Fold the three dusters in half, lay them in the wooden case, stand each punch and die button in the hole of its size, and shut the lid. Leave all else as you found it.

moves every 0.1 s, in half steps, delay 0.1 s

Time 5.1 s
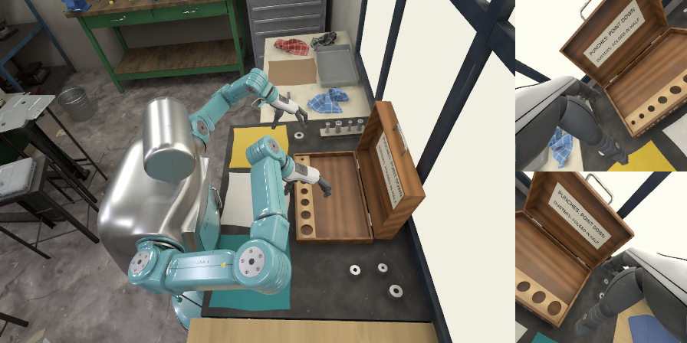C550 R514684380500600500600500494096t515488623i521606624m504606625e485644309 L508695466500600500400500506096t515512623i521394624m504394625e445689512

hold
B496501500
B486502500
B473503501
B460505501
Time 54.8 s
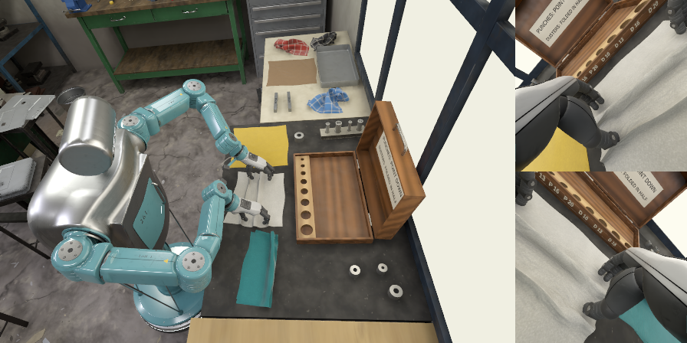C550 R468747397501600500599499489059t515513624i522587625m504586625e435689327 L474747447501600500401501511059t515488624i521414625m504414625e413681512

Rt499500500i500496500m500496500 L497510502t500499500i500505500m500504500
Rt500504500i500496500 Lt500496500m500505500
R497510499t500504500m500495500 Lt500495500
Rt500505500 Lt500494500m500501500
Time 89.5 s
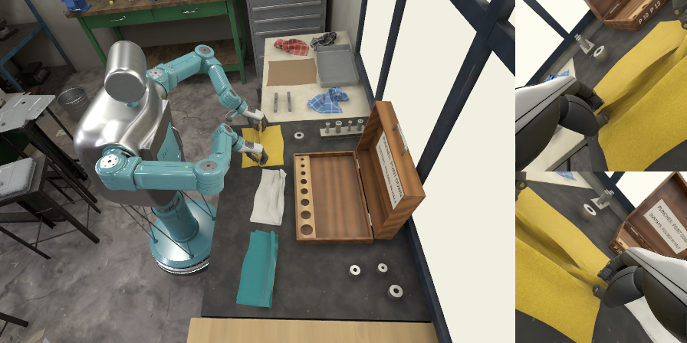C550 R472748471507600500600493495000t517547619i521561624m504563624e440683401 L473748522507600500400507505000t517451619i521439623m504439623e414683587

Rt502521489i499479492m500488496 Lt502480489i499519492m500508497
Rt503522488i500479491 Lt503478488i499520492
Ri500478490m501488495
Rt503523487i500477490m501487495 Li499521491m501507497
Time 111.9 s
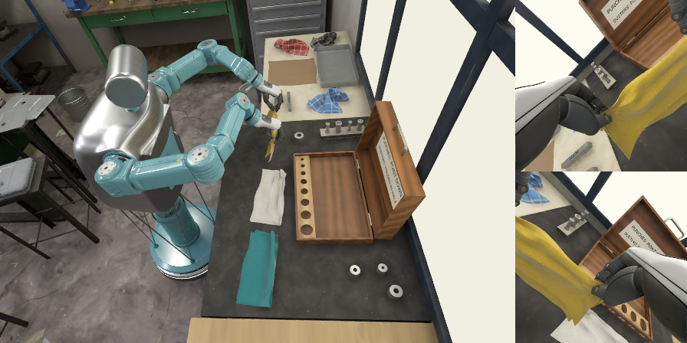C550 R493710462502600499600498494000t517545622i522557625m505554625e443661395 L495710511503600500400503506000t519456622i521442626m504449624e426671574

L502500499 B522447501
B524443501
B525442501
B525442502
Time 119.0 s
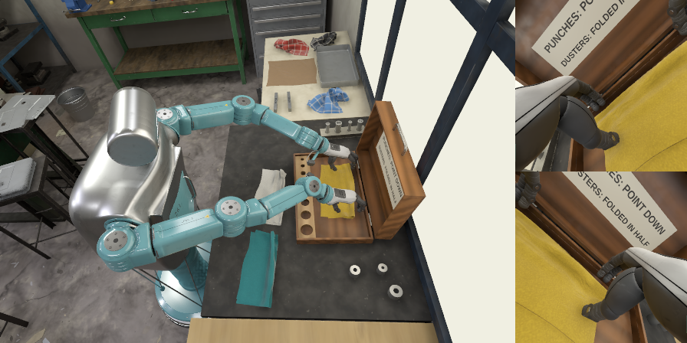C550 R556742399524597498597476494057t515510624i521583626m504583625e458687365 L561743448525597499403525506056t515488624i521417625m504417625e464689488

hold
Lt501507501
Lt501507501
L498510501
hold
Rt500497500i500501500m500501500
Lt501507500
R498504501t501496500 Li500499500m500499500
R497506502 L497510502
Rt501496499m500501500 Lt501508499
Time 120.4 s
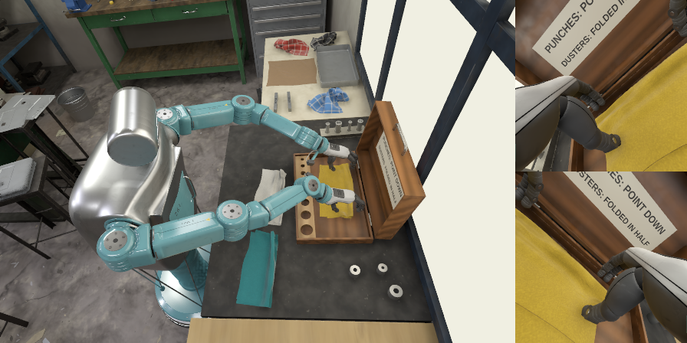C550 R554743399524597498597476494059t515510623i521584626m504585625e460687361 L560743448524597499403525506060t515492624i522416625m504416625e464689489

R494506502t500493501i500502500m500502500 L495510503
R494508502i500500499m500501500
R492508503t500492500i500502500m500502500 L497510502t500505500
R492508503i500501500m500501500 L497510502i500499500m500499500
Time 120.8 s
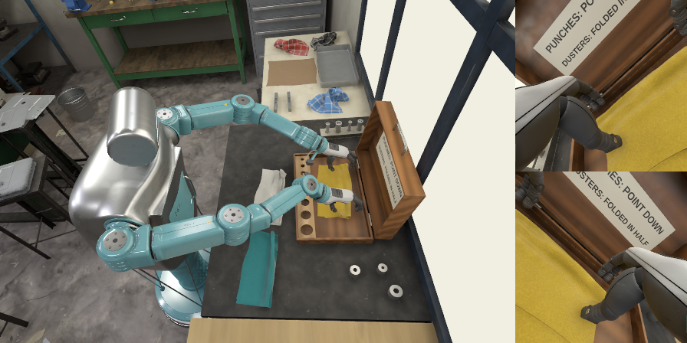C550 R553742400524597498597476494063t515508625i521586625m504586625e461686358 L559743449525597499403525506062t516493624i522416625m504416625e463689489

R492510503t500491499i500502500m500502500 L497510502
R492510503 L497510502
R492508503t501491499i500502500m500502500 L497510502t499504500
R492508503t501491499 L495510503
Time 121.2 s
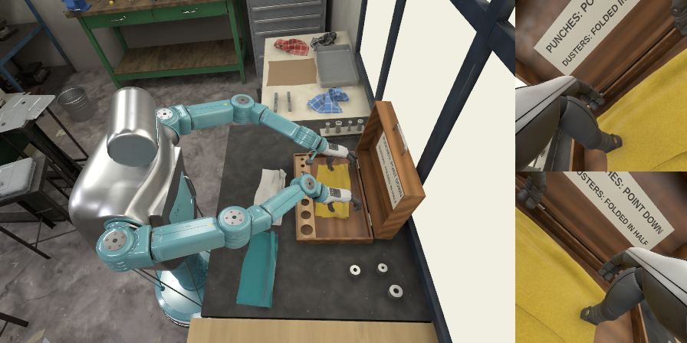C550 R551742400524597499597476494067t515506624i521588625m504588625e462686355 L559743449524597499403525506063t516493624i522415625m504415625e463689490

hold
Rt501493500
Rt501494500
Rt501495500
Rt501496500
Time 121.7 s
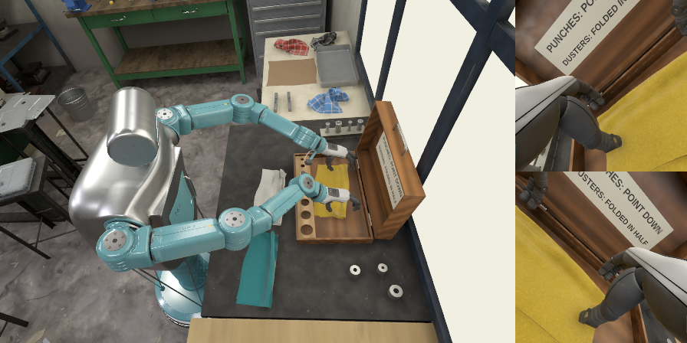C550 R550742400524597498597476494072t515502624i521589625m504589625e462686354 L558743449524597499403525506063t516493624i522415625m504415625e463689490

R498508501t501497500 L499508503t499504500
R498498501 L498496501
R497484499t500500499i500496500m500497500 L495482503t499499500i500502500m500502500
R494466502t500503500i500495500m500495500 L489464502500500500500t500494500i499504500
R484452501500502500500t499505500i500495500m500495500 L479452501499500503500t500497500i500501500
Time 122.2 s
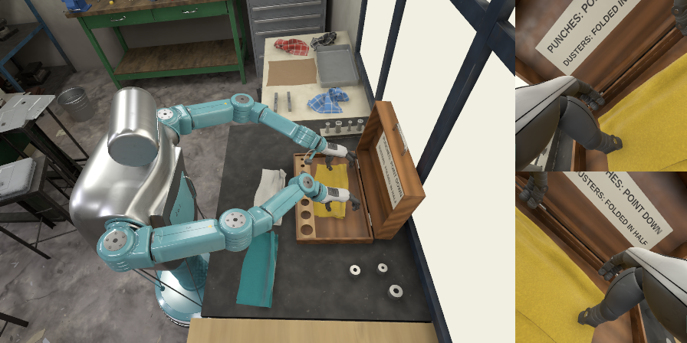C550 R550741401524597498597476494072t516501624i521588625m504588625e463685352 L558741449524597499403524506065t515495624i522415625m504415625e462688491

R468446499499502503500t500506500 L464448500t500496500i500504500m500502500
R455450496501500504500t500505500 L448450498501500504500t500499500i500499500m500500501
R441458498500500507500t500505500e507478448 L433456496500500507500m500500501
R433470496500500507500t500505500i500496500m500498500e504486452 L426468496501500509500m500499500
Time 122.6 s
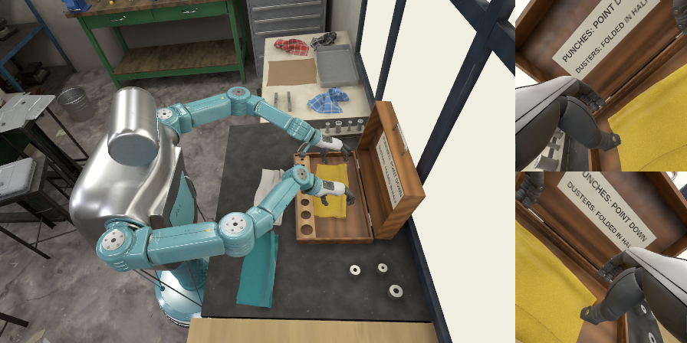C550 R544731400523597498597477493061t515507624i521584625m504584625e465678344 L551731449523597499403523506057t515490624i521419625m504417625e459684498

R433484496501500509500t500502500i500499500m500499500e502490458 L424484497501500509500
R433494496501500509500i500501500e500492464 L425496499501500509500
R431500497501500509500i500502500m500501500e500496471 L424502497499500510500
R428502496499500510500 L422504498499500510500
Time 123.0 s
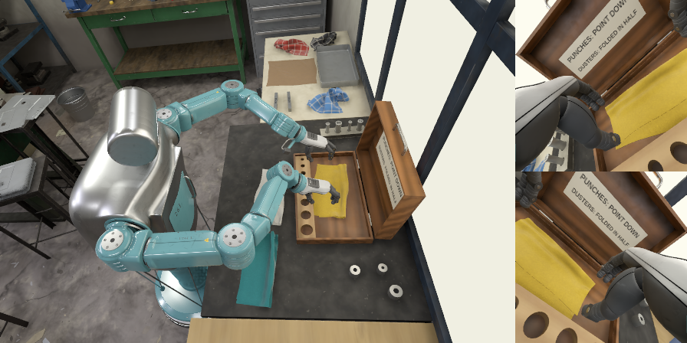C550 R529726400518598499598482493056t515511624i521582625m504583625e466675335 L535726449517598499402517506058t515490624i521417625m504416625e454681506

R427500498499500510500 L421502496501500509500e474490529
R427500498501500509500 L420500497501500509500e474488526
R427502498501500509500 L422500498501500509500e473492527
R427504498499500510500 L425502499499500510500e475494524
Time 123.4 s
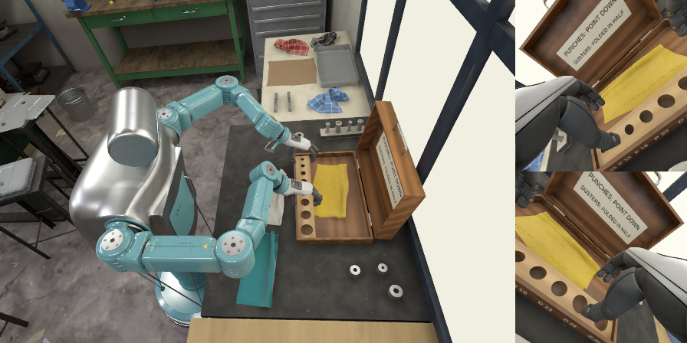C550 R514726399512599499599488493057t515510624i521583625m504583625e465675329 L518726448512599500401512506058t515490624i521417625m504416625e448679512

R430508498498500508500 L427508498501500509500
R432514499500500507500 L430514498500500507500
R438524500 L438524500500502507500
R448530501501500504500 L450530499
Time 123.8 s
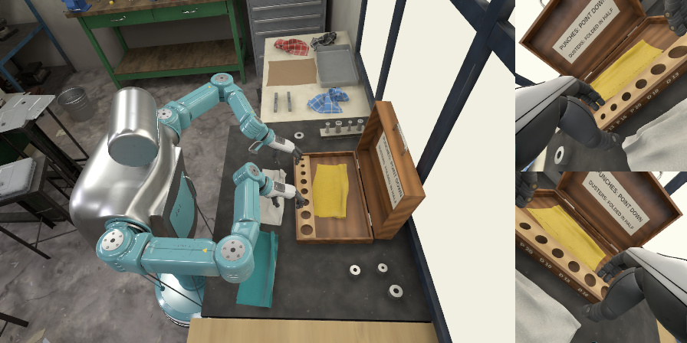C550 R499728398507600499600493493057t515510624i521583625m504583625e465676327 L502728448506600500400506506058t515490624i521417625m504416625e443679516

R462528501501500504500 L463526498501500504500
R474520500 L476518499
R487510499499500503500 L488510500
L496504501
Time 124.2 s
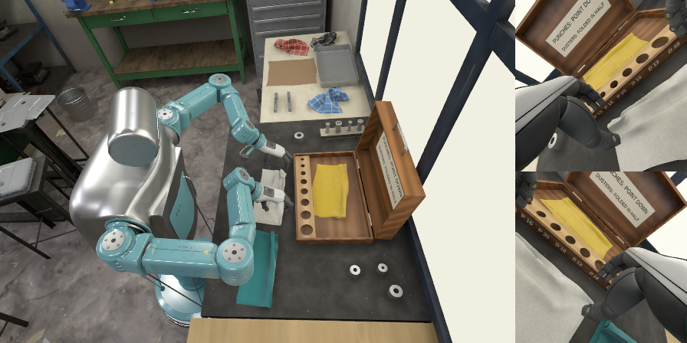C550 R490733398505600500600495493057t515510624i521583625m504583625e465679327 L493733448503600500400503507058t515490624i521417625m504416625e440681518

hold
R501500502
Rt500501500i500499500m500499500 Lt500499500i500501500m500501500
R498502501t500503500i500498500 L503502501t500495500i500506500m500505500
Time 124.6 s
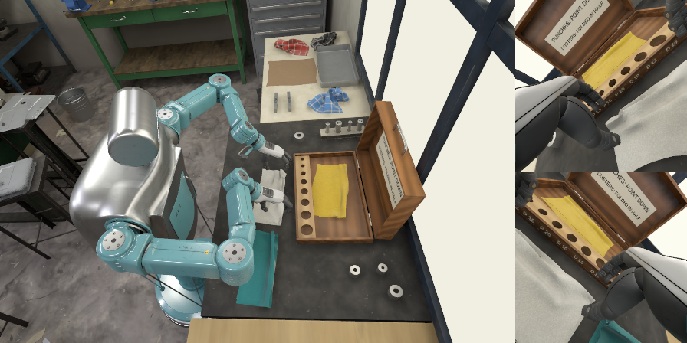C550 R489734398504600500600496493057t515510624i521583625m504583625e465679327 L493733448503600500400503507058t515490624i521417625m504416625e440681518

R497504502500502500500t500508500i500495500m500498500 L504506499500502500500
R495508503500506500500t500503500i500498500 L506510501500506500500t500495500m500505500
R493512504500508500500t500499500i500501500 L508514502500508500500t500491499i500505500m500503499
R492518503500510500500i500502500 L509518503500510500500t500499500i500501500m500502500
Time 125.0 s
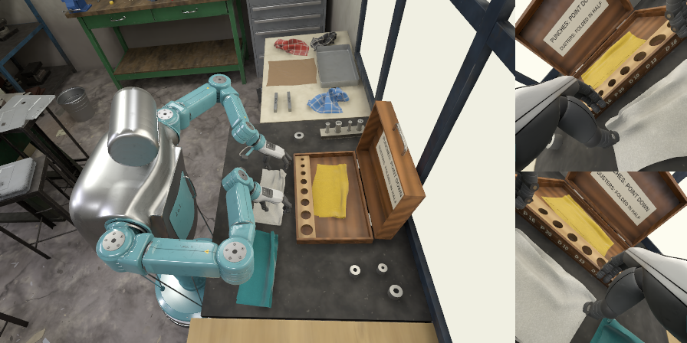C550 R489734399504600500600496491050t516516624i521580625m504582625e465680328 L493734448503600500400503509048t515485624i521422625m504421625e440682519

R494522502500512500500i500501500 L508524502500512500500t500494500i500505500m500503500
R494526502500508500500 L506528501500510500500t500503500i500498500m500500501
R498530501500504500500 L504530499m500499500
R500532500500502500500 L503530498m500499500
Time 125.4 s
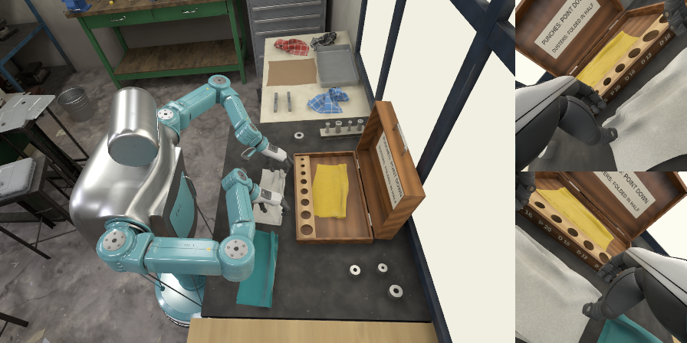C550 R487739400504600499599496484053t515513624i521581625m504581625e465682331 L495739448503600500401503516040t515480624i521426625m504424625e438683519

R500530500 L502530499
R500524500 L500524500
R500520500 L498520501
R500512500 L500512500
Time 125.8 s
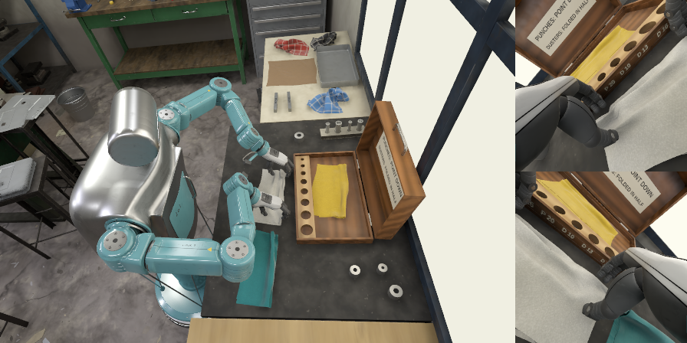C550 R487745400504600499599496483053t515513624i521581625m504581625e464686331 L495745448503600500401503516046t515484624i521423625m504423625e439686518

hold
hold
hold
R500502500 L500502500
R500506500 L500504500
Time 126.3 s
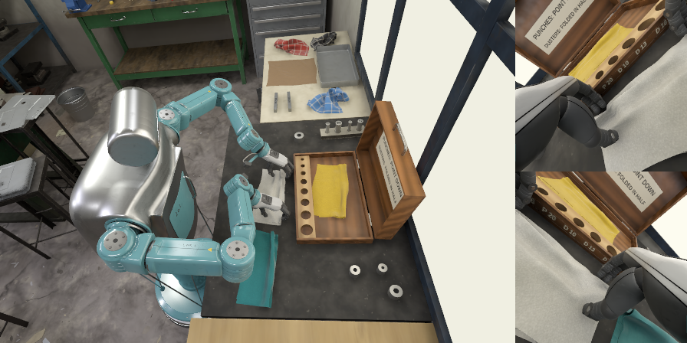C550 R487746400504600499599496483053t515513624i521582625m504581625e464686331 L495747448503600500401503516046t515484624i521423625m504423625e439686518

R500508500 L500508500
R499508498 L500510500
Rt500499500 Lt500500501
L500508500
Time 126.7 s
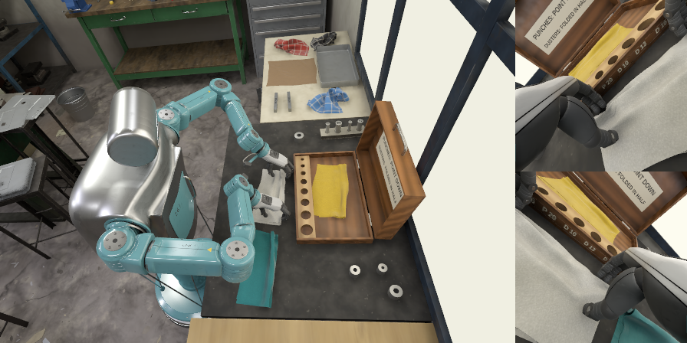C550 R487747399504600500599496483053t515513624i521582625m504581625e464687331 L495747448503600500401503516046t515484624i521423625m504423625e439687518

R500508500
Rt499500500 Lt501499500m500501500
Rt500503500i500498500m500499500 L498508501t501497500i500501500
R497508499499500498500t501511499i500493499m500496499 L497508502t501491499i500505500m500503499
R494508499t502523496i500485498m500492498 L495508503501500497500t501496500i500504500m500503500
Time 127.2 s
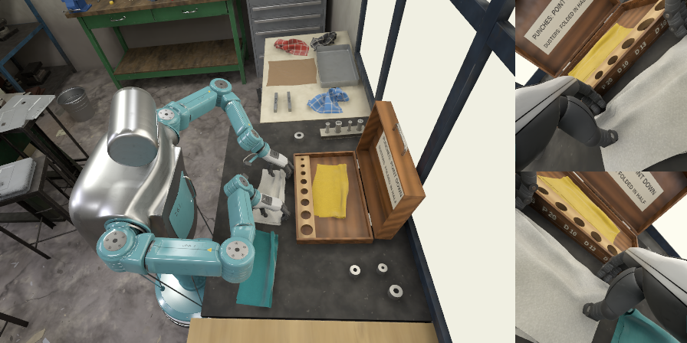C550 R487747400503600500599497483053t515513624i521581625m504581625e464687331 L495747448503600500401503516045t514483624i521423625m504423625e439687518

R494506499t503535492i499478496m500488498 L495508503t502490498i500505499m500504499
R497506499498500497500t503535489i499479495m500487498 L497508502t501498500i500501500m500502500
R497504502t501519494m500489499 L497508502499500498500t501495500i500503500
R494504502t500503500i500495499m500493499 L497506502498500497500t502482496i500511498m500505499
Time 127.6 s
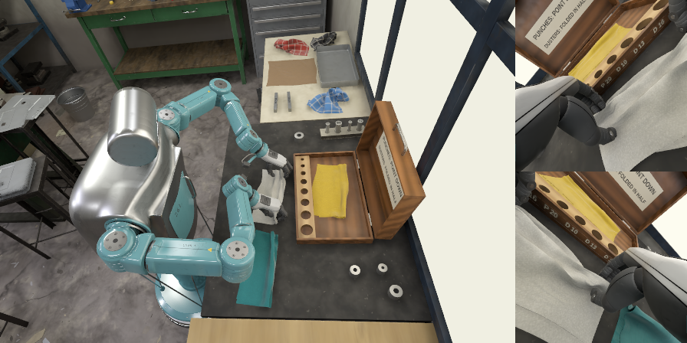C550 R486748399504600499599496483005t517544618i520560622m504569623e464687332 L494747448504600500401504517036t515479624i521428625m504427625e438687519

R494506502501500497500t499496503i500498501m500497501 L494506502t504468490i499521494m500511497
R494508502t499494503i500499501m500500501 L497506502501500497500t504464486i499523492m500513496
R492508503t499490504i501502501m500502501 L496504501501500497500t503476490m500511497
R491508501t499485505i501506502m500503502 L494504502t502482492i500515495m500508498
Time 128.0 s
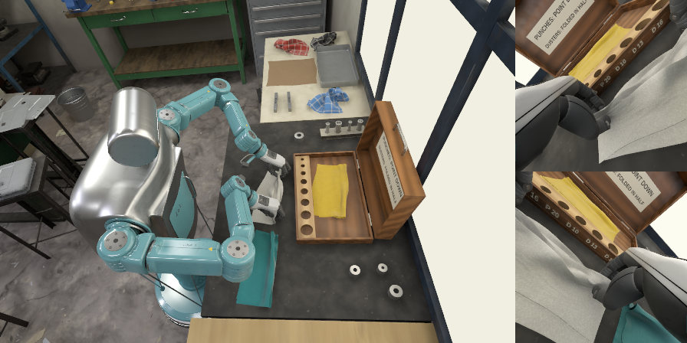C550 R485748400506600499598494483002t517544619i520560623m504563623e464688332 L493748448505600499402505517004t517458619i520441622m504437622e437687519

R491508501498500501500t499487505i501506502m500503502 L494506502499500498500t502485494i500514496m500506499
R491508501497500499500t499490504 L494508502m500506499
R489510502t499496502i500499500m500499500 L494510502500500500500t501487495i499515496
R489510502500500500500t500503500i499493498m500496499 L491508501500500500500t501486494m500507498
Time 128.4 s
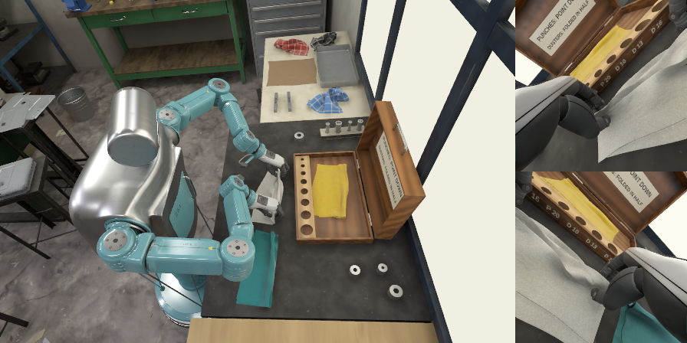C550 R484748400508600499598492483010t516541621i521566625m504566625e464688333 L493747449507600499402507517002t517457620i521440623m504440623e436687520

R489510502t501509497i499487497m500493498 Lt501487495m500506498
R488510500500498500500t502519491i499482494m501489496 L489510502500500500500t502482492i499518493m501508498
R489508502t503523488i499480492m501488496 L489510502
R488508500498500501500t503523487i499479491m501490496 L489510502t502477488i499523490m501511496
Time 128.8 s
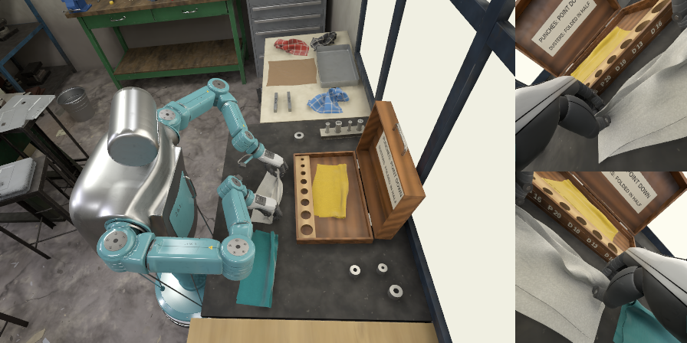C550 R483748400509600499598491483000t516546620i520561624m504561624e464688334 L492747449509600498402509517002t517457620i521440625m504440624e435687520

R488508500i500478490 L489510502t503475486i498524489
R492508498498500501500t504523487m500490496 L489510502501500502500i500525489m500511495
R493510500t504523487i501477490 L492510503m500511495
Rt503524487m500489496 Lt502474486m500512495
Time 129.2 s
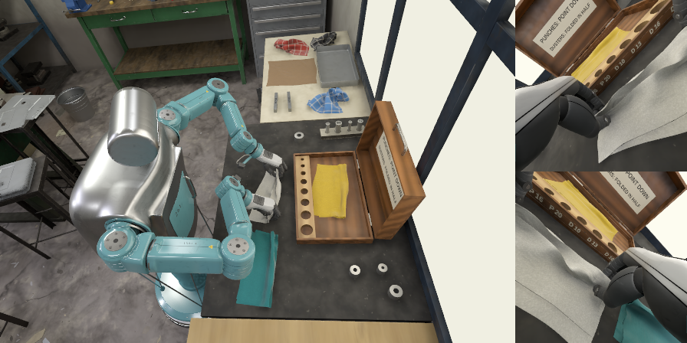C550 R482748400510599498598490483000t517547620i520562624m505561624e464688334 L491747449510600499402510517001t518456620i522440625m504441624e434687521

R496508501i501476490
L496510501499500503500i496525489
Rt503524486i502475490 Lm501512495
Rt500524486m501493497 Lt501473485i496526488
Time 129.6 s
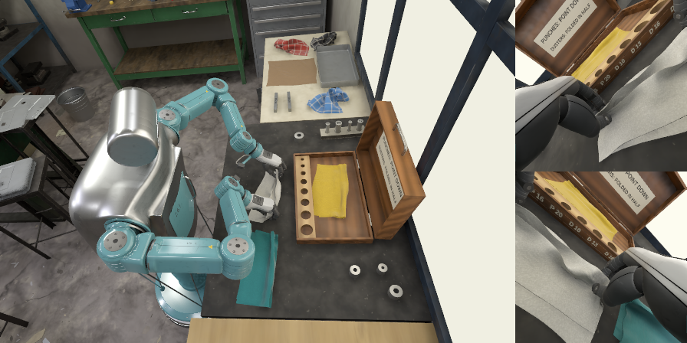C550 R481748400510599498598490483000t520548620i524562625m504555623e464688334 L491747449510599499402510517001t519456621i523440625m504441624e434687521

Lm501513494
Rt500525485i495475489
R498510501
Ri496474489
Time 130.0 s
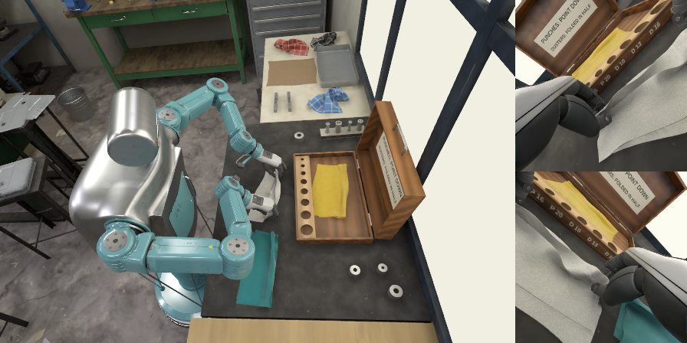C550 R481748401510599498598490483000t520548620i524562625m505553622e464688335 L491747449510599498402510517000t519456621i522440625m504442624e434687521

hold
hold
hold
R499510498t500523487i498475489m500496498
R496508498t498510495i499483494m499500500
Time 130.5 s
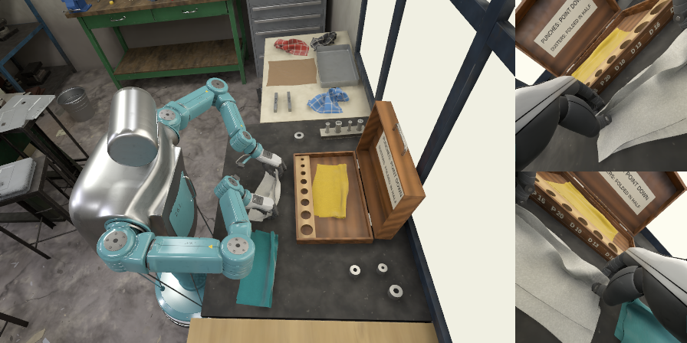C550 R481748401510599499598490483000t520548620i521562625m505553622e464688335 L491747449510599498402510517000t519456621i522440625m505442624e434687521

R493508500t496491503i499496499m499507503
R492508503t495483504i497501500m500510503
R491508501t495480504i499501500m500511503 L496510501501500502500
R490510499501500504500t495478504i499503500m500510502
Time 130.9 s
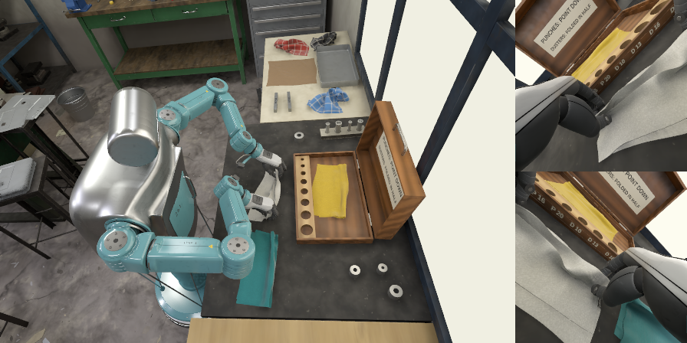C550 R481748401510599499598490483000t518545621i522562625m504558624e464688335 L491747449510599498402510517000t519456621i522440625m505442624e434687521

R490510499t496478504m500504501
R490512499t496475504i500504500m500503500
R490514499498498504500t496473503i500504500m500502500
R488516500t497471503i500504500m500503500
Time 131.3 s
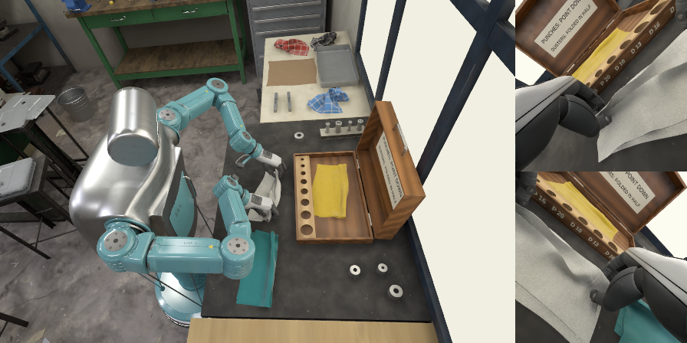C550 R480747401510600499598490483014t516537622i521565626m504566626e464688335 L491747449511599498402511517000t519456621i522440625m505442624e434687521

R488516500t497469503i500503500m500503500
R487516502499500506500t497468502i500503500m500503500
R488518500t498469501
Rt499470501
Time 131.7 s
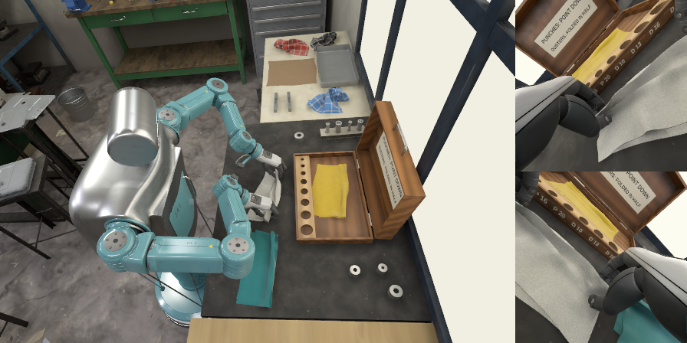C550 R479747401508600499598492483027t514528623i521570626m504570626e464688335 L491747449511599498402511517000t519456621i522440625m505442624e434687521

R490520499t500473501
Rt501491501i500495499m500497499
Rt503510499i499489497m500493498
Rt504522495i499483495m500490497
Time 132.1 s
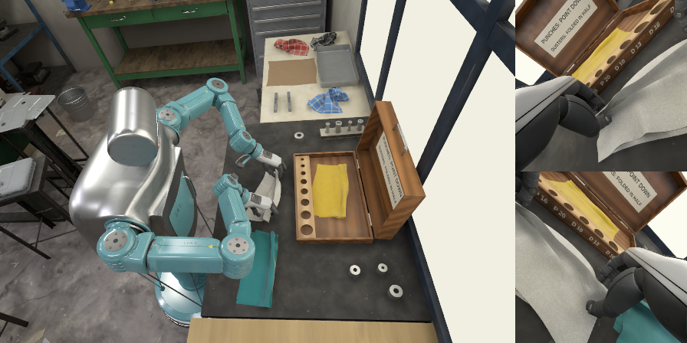C550 R479747401507600499598493483034t513521624i521570625m504570626e464688335 L491747449511599498402511517000t519456621i522440625m505442624e434687521

Rt503518496
Rt503510498i500495499m500496499
R507514496t502503501i500500502m500498501
Rt502500501i500503502
